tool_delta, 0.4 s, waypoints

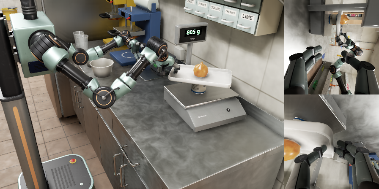R 147 557 1215, 35 77 53, -93 22 29, 24, tips 0 -21 145, 12 22 146, -12 18 146. L 10 556 1442, 48 21 -85, 10 -98 -18, 50, tips 0 34 145, 12 -33 147, -12 -33 147. Camera 761, 0 49 87, 100 0 0

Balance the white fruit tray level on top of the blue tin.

R494499485500500500502t500499500i500499500m500502500 L500500500500500500501t500499500i500500500m500500500
